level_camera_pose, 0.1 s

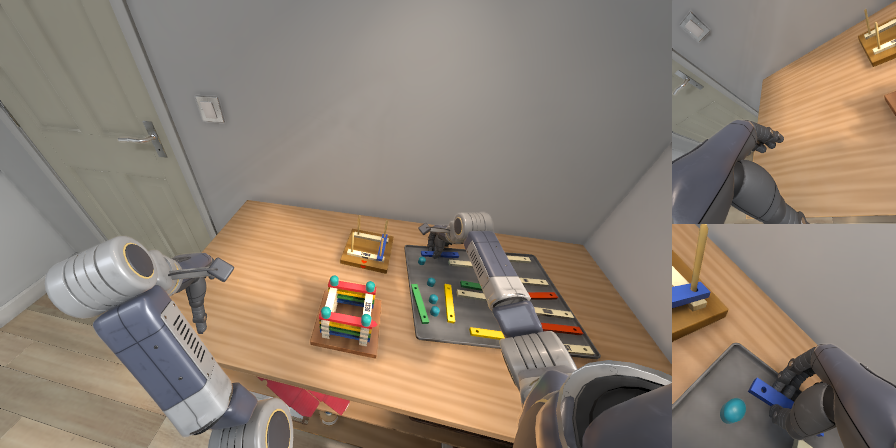R 323 608 591, 0 100 0, 6 0 100, 13, tips 15 33 124, 24 60 125, 6 60 125, -9 40 59, -21 40 54. L -243 422 289, 0 100 0, 13 0 -99, 96, tips 15 12 123, 21 -106 124, 4 -106 125, -13 -107 122, -28 -104 102. Base. Camera 626, 0 64 77, 100 0 0
R581652398500600500506500600013t500500500i500500500m500500500r500500500l500500500 L439606322500600500513500401096t500500500i500500500m500500500r500500500l500500500 B500500500

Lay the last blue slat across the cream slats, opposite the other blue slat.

R581650398500600500506500600000t502520493i499490496m500490496r500501498l500501498
